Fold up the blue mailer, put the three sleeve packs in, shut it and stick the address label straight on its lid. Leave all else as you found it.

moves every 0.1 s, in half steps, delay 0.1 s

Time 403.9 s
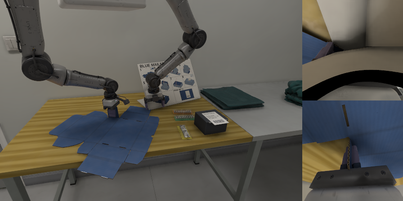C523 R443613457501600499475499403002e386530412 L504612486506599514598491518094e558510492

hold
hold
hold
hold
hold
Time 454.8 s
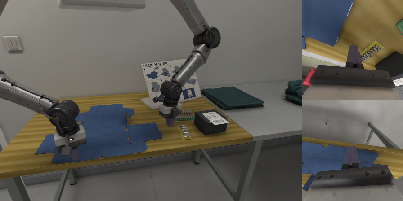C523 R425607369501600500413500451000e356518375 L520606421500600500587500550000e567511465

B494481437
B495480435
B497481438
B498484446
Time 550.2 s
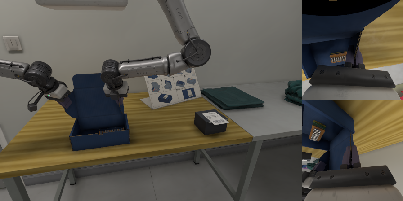C523 R405576416518588544407502536002e321506381 L461576427508588546599499485002e540520410

R524500498498438501500 L487500503500536497500
R524500501498436501500 L496500501500508500500
R525502502500436503500 L509500498500474500500
R524502504498436501500 L519500495500448500528
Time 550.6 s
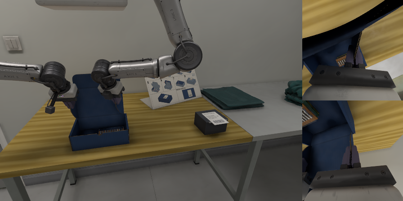C523 R410576416495588547401500488002e335513371 L459576428517588544594498467002e531522404

R525502508498438501500 L524500498498438501500
R522502511498438501500 L524500501498436501500
R520502512498436501500 L524500504498436501500
R519502513498440501500 L522500505500436503500
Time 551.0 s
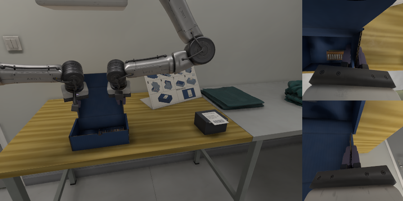C523 R415576417473588539417499444002e354518364 L464576427494588546599499514019e544519414

R512502508498464501500 L522494505500438503500
R504502502500492500500 L523484502498444501500
R492502494499526498500 L522470495498462501500
R485500489499552498528 L520460486500480500500
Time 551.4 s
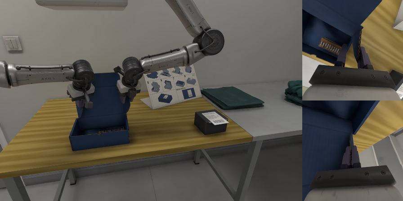C523 R417576419465588533429498430002e365520362 L469574428474588539584501554030e556512428

R481500487500564497500 L519454482500488500500
R478502489500564497500 L521458485497492503494
R478502492500564497500 L530474499485500510500
R478500495500564497500 L539494509471508519500
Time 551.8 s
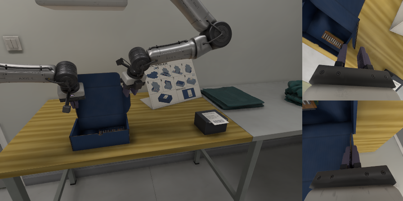C523 R412576416486588545405500470008e348516365 L474565425469589534579504561029e563506430

R476492496500562497500 L541504518465512524494
R478484492499556498500 L538506521462514526500
R482468484499540498500 L525512521459514526494
R488454476500522497494 L512518524461516525500
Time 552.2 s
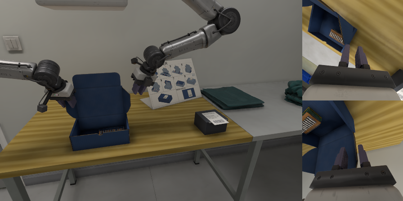C523 R407573414507588546401501513030e330510373 L482565428455588513581534549014e574492440

R503452472495510488500 L495524528462518523496
R521458472488504476500 L482530528462520523500
R542470478481498464500 L476530530462518523497
R557480481474494454500 L476526528467516520500
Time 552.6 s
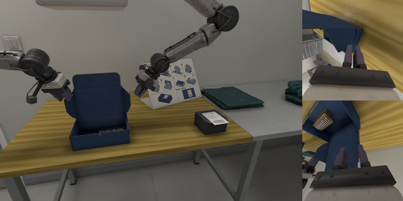C523 R410564408522589540403515520029e323504373 L480571434440580496577559524003e575489448

R564482483473492449494 L485516520481510511500
R564480489472490451500
R571472498472488451494
R578464513474486454500 L502500499500500500500
